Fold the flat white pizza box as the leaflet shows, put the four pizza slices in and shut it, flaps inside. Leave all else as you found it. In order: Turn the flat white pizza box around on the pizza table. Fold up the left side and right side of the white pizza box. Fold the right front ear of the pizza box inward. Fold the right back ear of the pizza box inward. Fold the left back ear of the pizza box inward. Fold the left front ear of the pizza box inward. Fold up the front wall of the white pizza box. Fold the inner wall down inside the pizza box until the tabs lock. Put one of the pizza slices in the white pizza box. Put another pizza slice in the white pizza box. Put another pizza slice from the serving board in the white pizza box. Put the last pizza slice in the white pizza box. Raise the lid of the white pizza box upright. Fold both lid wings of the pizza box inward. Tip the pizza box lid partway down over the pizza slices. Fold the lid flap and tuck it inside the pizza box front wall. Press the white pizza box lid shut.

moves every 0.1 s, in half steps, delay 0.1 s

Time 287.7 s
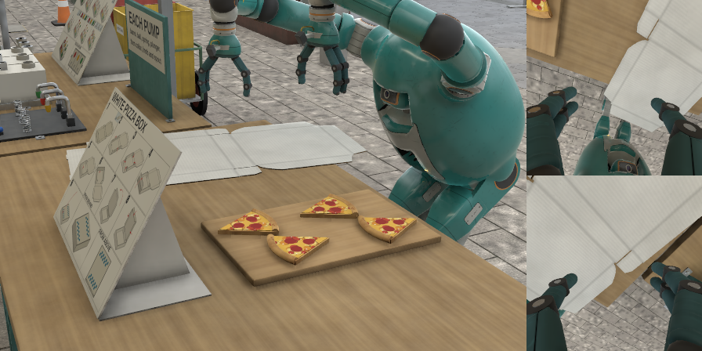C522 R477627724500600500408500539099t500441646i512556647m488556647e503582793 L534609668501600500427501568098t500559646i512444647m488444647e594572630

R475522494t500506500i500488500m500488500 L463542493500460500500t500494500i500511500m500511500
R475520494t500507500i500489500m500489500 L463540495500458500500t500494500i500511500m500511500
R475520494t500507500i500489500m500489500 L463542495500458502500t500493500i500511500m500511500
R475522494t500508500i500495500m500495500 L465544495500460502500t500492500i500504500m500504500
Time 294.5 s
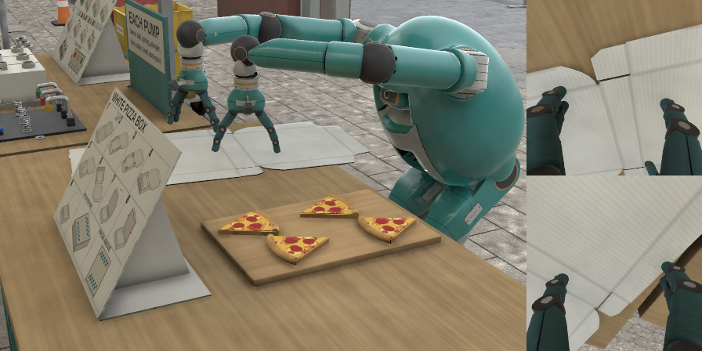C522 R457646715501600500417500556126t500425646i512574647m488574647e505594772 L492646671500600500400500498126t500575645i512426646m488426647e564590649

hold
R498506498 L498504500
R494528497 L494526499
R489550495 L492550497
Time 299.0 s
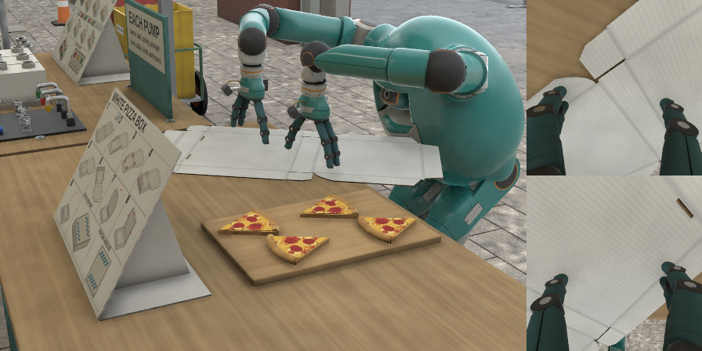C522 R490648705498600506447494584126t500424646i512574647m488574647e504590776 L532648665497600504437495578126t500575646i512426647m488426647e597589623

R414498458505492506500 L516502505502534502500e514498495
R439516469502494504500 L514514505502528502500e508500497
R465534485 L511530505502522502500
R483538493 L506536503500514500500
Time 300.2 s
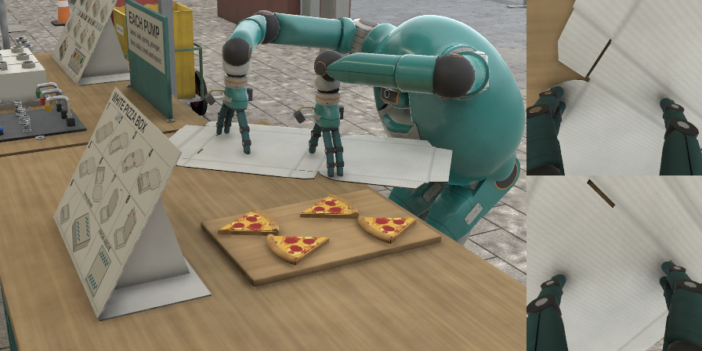C522 R487655710496600506458493590126t500422644i512574647m488574647e502593780 L541655670498600504474495596126t500575646i512422645m488422645e600591621

R544508566506518499500e492482561 L511510527506520499500i500507503m500508503
R540508569504520500500t500507503 L507508532506520501500i500508503m500509504e490502505
R538508567506520499500t500508503 L503508534506520501500i500509503m500510504e488500505
R536508561506516499500t500509503 L501508530506518499500i500510504m500510504e486502505
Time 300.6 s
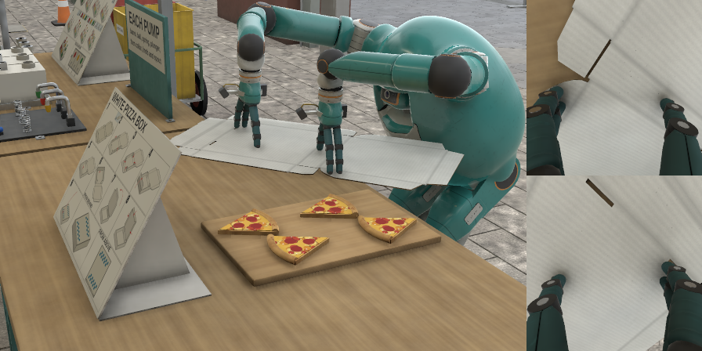C522 R494654722497600507470493595126t500423644i512574647m488574647e501590792 L542654675499600504486496599126t500575646i512423645m488423645e598591622

R533510555506514499500t500508503 L503510528506516499500m500510504
R527510550506514497500t500508503 L500510526508516499500m500510504
R524510544506512497500 L498510524508514499500i500509503m500511504
R515510529506508499500 L497510516i500510504
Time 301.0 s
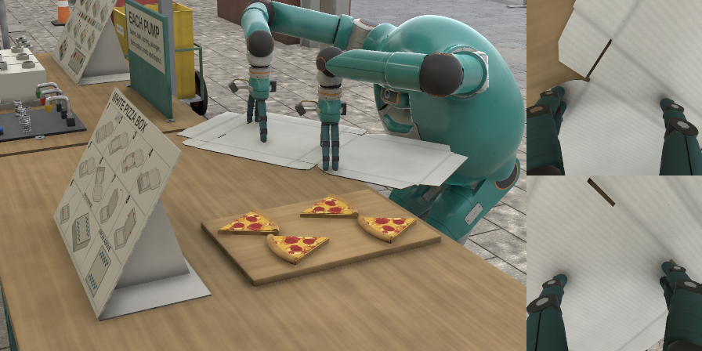C522 R501654733498600507481493598126t500424645i512574647m488574647e500588803 L543654680500600504498496600126t500575646i512424646m488424646e594590623

Rt500509504 Lm500512504
R503508506 Li500510504
L498510504i500511504m500512504
R503510508 L499510506508502499500
R510510523506504499500 L497510514508506499500m500513505
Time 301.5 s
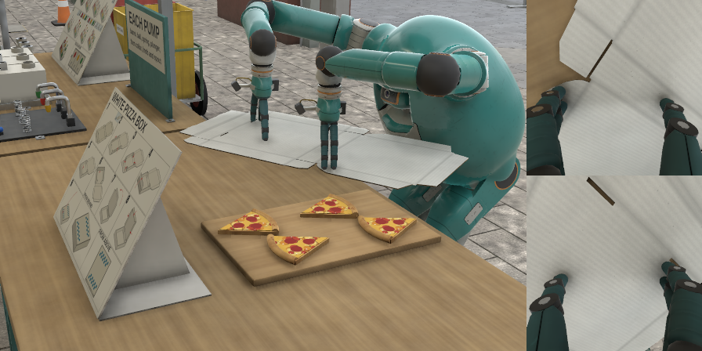C522 R502654735498600506484493598126t500424645i512574647m488574647e501588806 L543654681500600504500496600126t500575646i512425646m488424646e593590624

R518510541506510499500t500509503 L494510525508512499500i500511504
R523510550508512499500 L493510531508516499500
R525510552508514499500 L491512533508516499500i500510503m500512504
R525510558508518497500 L483512536508520499500
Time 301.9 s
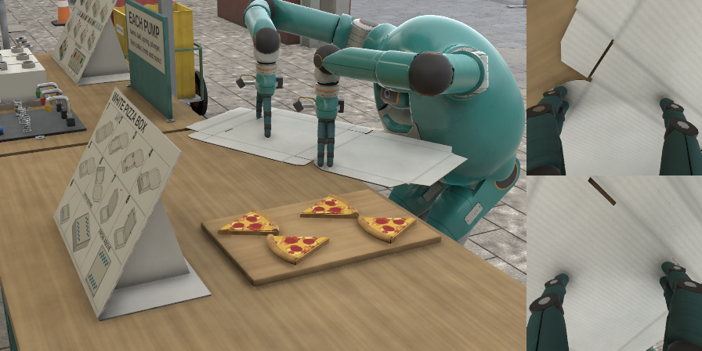C522 R506654744499600507493493600126t500425646i512574647m488574647e502587815 L542654687501600504509496599126t500575646i512427647m488426647e588591627

R522512562506520497500 L474512541508522499500
R516512567506522499500 L462512544508524499500
R512512569508524497500 L454512544508528499500i500508503e455510532
R508510568508528497500t500506502 L442510543510530499500m500510503
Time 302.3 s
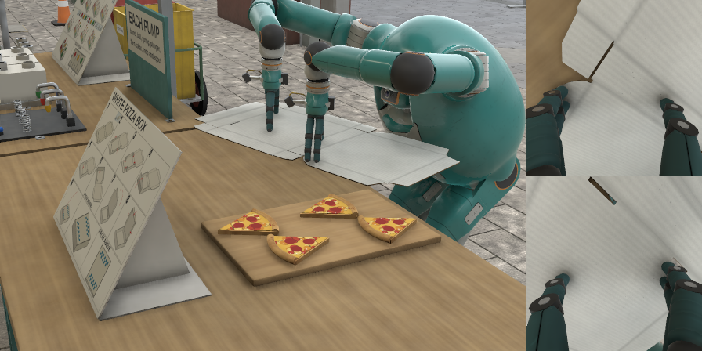C522 R509654756500600506508494600126t500426646i512574647m488574647e505587825 L536654694501600503523497597126t500575646i512428647m488427647e581592631

R501510560508530497500 L431510540510532497500i500507503
R494510547508530497500 L422512529508534497500
R489510533508530497500 L415512518508534499500i500506502
R488510519508532497500t500506502 L410514508508534497500i500505501m500507502
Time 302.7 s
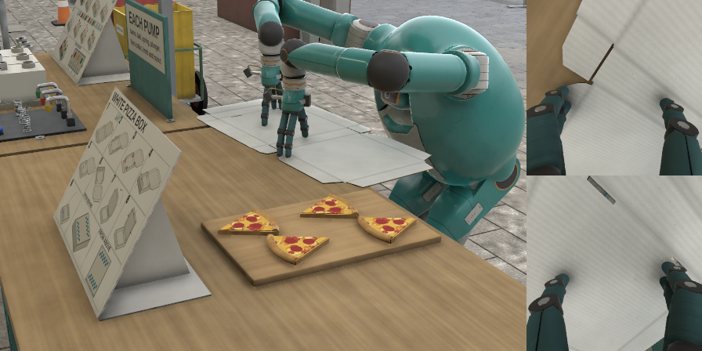C522 R509654767502600506532494595126t500426646i512574647m488574647e510587838 L519654700502600504547496588126t500575646i512430648m488430648e568594643

R489510509506532495500e500496496 L412514502506534497500i500503501m500505502
R490512503506532495500t500505502 L416514500506534497500i500501500m500503501
R492512501508532497500 L420514499506534497500i500496499m500501501
R496510496508532497500 L426516501506532497500i500494498m500500501
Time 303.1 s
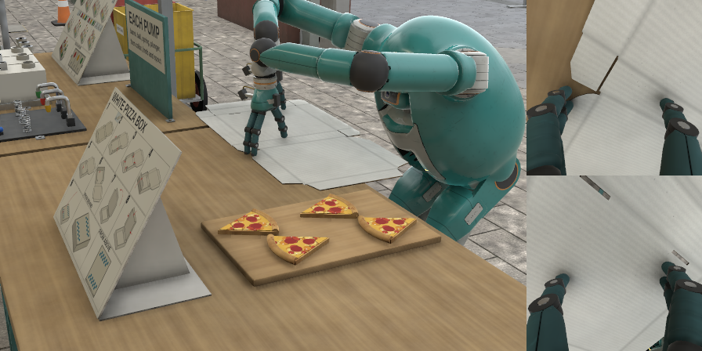C522 R507654767504600505550494586126t500426646i512574647m488574647e511586839 L503654701504600503564495576126t500575646i512432649m488432648e561595652

R496512496506530495500t500505502 L434510502506528497500m500498500
R498512496506528495500t500504502 L440510503504526498500i500496498m500498499
R502512496506526495500 L448510505504524498500m500499499
R504512496506524495500t500503502 L456510506504524498500i500498499m500499499
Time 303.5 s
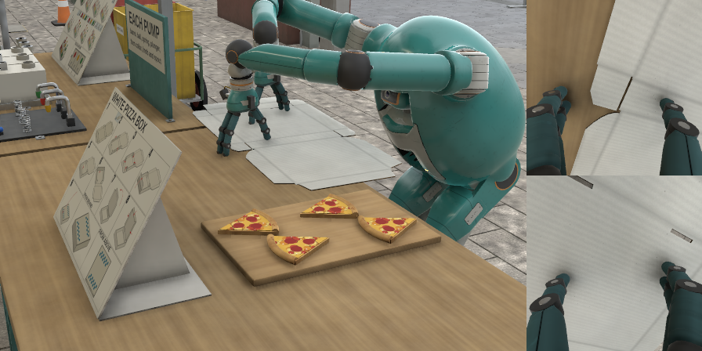C522 R508654765505600504568494573126t500427646i512574647m488574647e510586837 L488655701505600503580494560126t500575646i512426646m488428647e553598668

R506512495506524495500t500502501 L461510508502522498500
R506512495506522495500 L465508509502520498500
R506512495505520493500 L471508509502518498500m500500501
R504512498505514493500t500501500 L482508506502512498500
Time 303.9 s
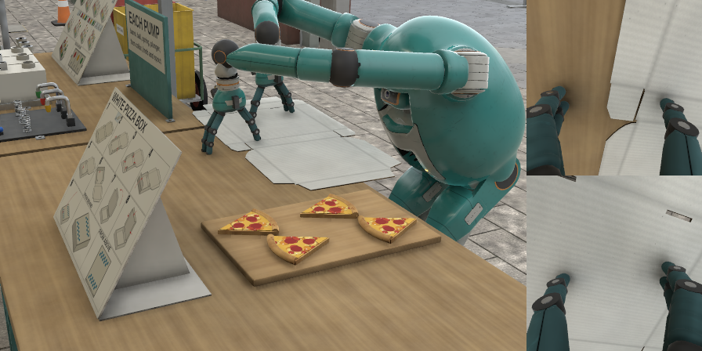C522 R509654764505600504577494563126t500426646i512574647m488574647e509586836 L481655702505600502588494548126t500575646i512425646m488426646e549600680

Li500501501
hold
L498508502m500502500
hold
L498504502
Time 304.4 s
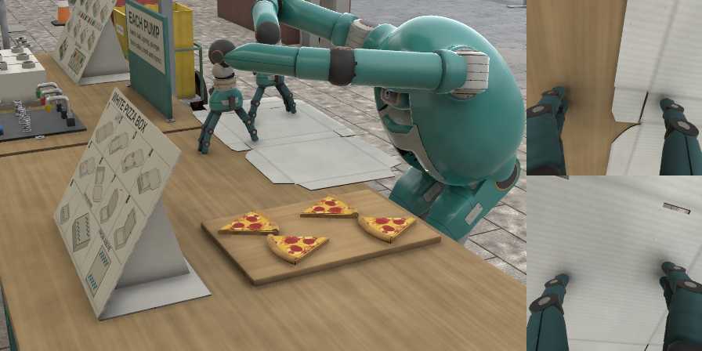C522 R510654763505600504579494561126t500426646i512574647m488574647e509586836 L480655703505600502589495546126t500575646i512425647m488426647e549600682

Rt500501500 L500486502i500501500
L504466502504498498500
L517464492502486498500m500499500
L533476483500472498500m500499500
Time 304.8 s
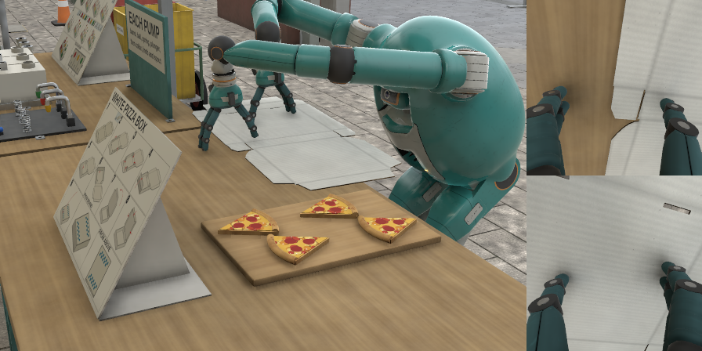C522 R509654763505600503579494562126t500426645i512574647m488574647e509586836 L480651703506600503588494546126t500575646i512426647m488427647e549598682

L542490480498464500500
L544498480498462500500
L544502480500464500500
Rt500501501 L544502480500464500500
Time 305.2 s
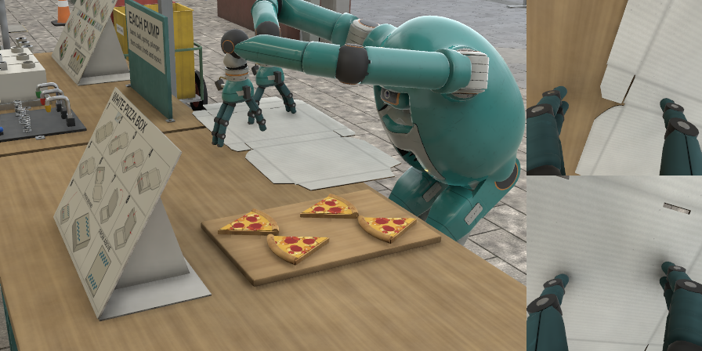C522 R510654763505600504579494561126t500425645i512574647m488574647e509586836 L489648699505600503574495567126t500575646i512426647m488426647e554595666

L544500480500462500500e529486445
L544500480498462498500
L544502480498462498500
L544504480500464500500
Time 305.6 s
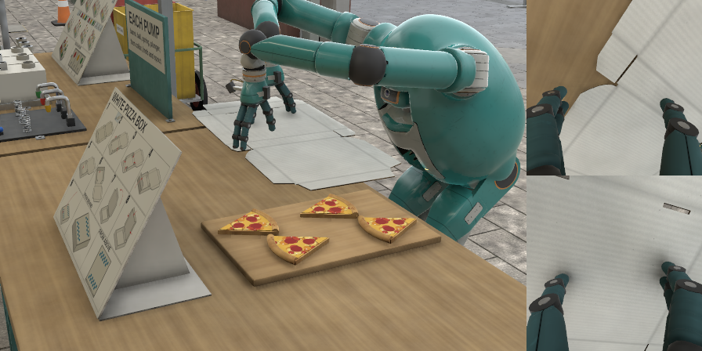C522 R510654763505600504579494561126t500426646i512574647m488574647e509585836 L501648694503600503550496587126t500575646i512426647m488426647e562592651

Rt500500501 L544502478500464500500
Rt500500501 L544502480498462500500
Rt500500499 L544500480498462500500
Rt500500499 L544500480498464500500
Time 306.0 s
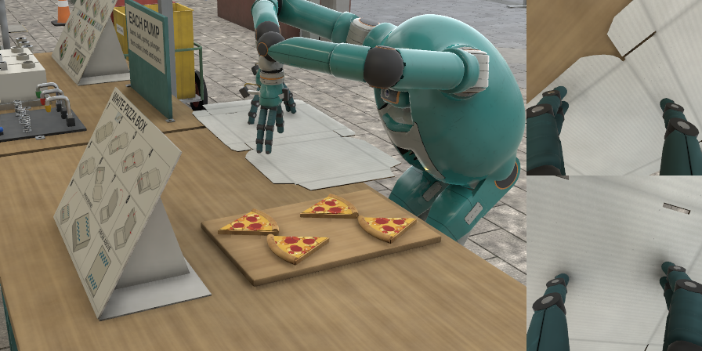C522 R510654764505600504579494561126t500425646i512574647m488574647e509585836 L511648690501600502523497597126t500575646i512426647m488426647e570591641

L544500480500462498500
L544502480500462498500
L544502480498464500500e536488473
L544502480498464500500e540484472
